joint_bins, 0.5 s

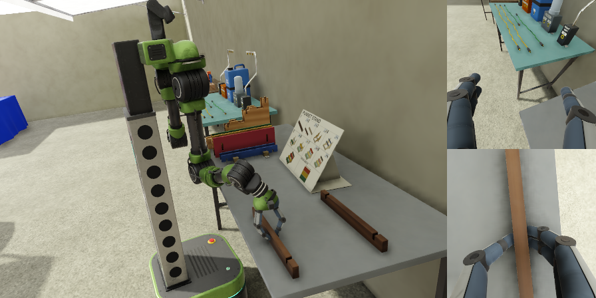R joints 81 -8 122 32 -84 104, 182 -614 32, -7 -34 -94, -99 14 2, 15, tips 0 -17 145, 12 15 147, -12 15 147. L joints 83 6 137 59 -100 79, 278 648 272, 43 69 -58, 85 -53 0, 126, tips 0 75 145, 12 -74 147, -12 -74 147. Torso joints 518. Base. Camera -224 -1417 692, 30 89 -35, 92 -36 -12

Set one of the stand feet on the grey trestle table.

128 128 128 128 128 128 61 128 118 129 128 137 129 128 137 129 128 128 128 128 128 128 255 128 128 128 128 128 128 128 128 128 128 128 128 128
